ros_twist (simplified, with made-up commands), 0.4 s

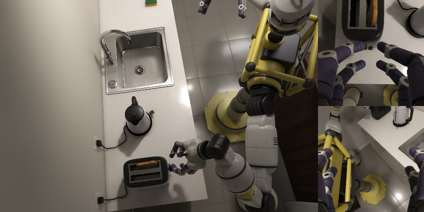R 391 -51 471, -10 80 -60, 95 -9 -29, 202, tips 29 -117 235, 29 116 235, -29 116 235, -29 -116 235. L 352 788 234, 44 23 -87, 48 -88 1, 30, tips 29 28 234, 29 -28 234, -29 -28 235, -29 28 235. Camera 316 952 1527, 18 -31 -93, -93 -36 -6

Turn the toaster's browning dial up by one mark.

right_twist: {linear: {x: 0.000, y: 0.000, z: 0.000}, angular: {x: 0.00, y: 0.00, z: 0.00}}
right_gripper: {position: 0.202}
right_thumb: {thumb_x: 0.000, thumb_y: 0.000, thumb_z: 0.000}
right_index: {index_x: 0.000, index_y: 0.000, index_z: 0.000}
right_middle: {middle_x: 0.000, middle_y: 0.000, middle_z: 0.000}
right_ring: {ring_x: 0.000, ring_y: 0.000, ring_z: 0.000}
left_twist: {linear: {x: -0.044, y: -0.024, z: -0.196}, angular: {x: -0.30, y: 0.07, z: -0.01}}
left_gripper: {position: 0.030}
left_thumb: {thumb_x: 0.000, thumb_y: 0.000, thumb_z: 0.000}
left_index: {index_x: 0.000, index_y: 0.000, index_z: 0.000}
left_middle: {middle_x: 0.000, middle_y: 0.000, middle_z: 0.000}
left_ring: {ring_x: 0.000, ring_y: 0.000, ring_z: 0.000}
